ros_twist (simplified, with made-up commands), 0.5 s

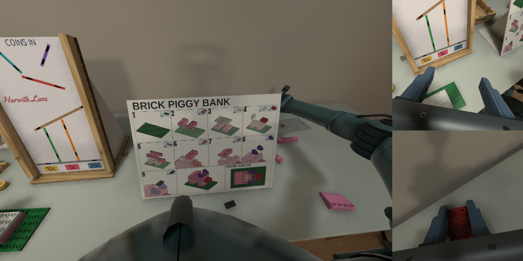R 710 -481 20, 73 -31 -61, -40 -92 0, 30. L 229 471 223, 59 -49 -64, -64 -76 -1, 73. Base. Head -5 43. Camera 112 -7 439, 73 -6 -68, -9 -100 0

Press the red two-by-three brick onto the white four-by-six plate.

right_twist: {linear: {x: 0.001, y: 0.000, z: 0.173}, angular: {x: -0.02, y: 0.00, z: 0.00}}
right_gripper: {position: 0.000}
left_twist: {linear: {x: 0.000, y: 0.000, z: 0.000}, angular: {x: 0.00, y: 0.00, z: 0.00}}
left_gripper: {position: 0.073}
cmd_vel: {linear: {x: 0.000, y: 0.000}, angular: {z: 0.000}}
head: {pan: 0.00, tilt: 0.00}
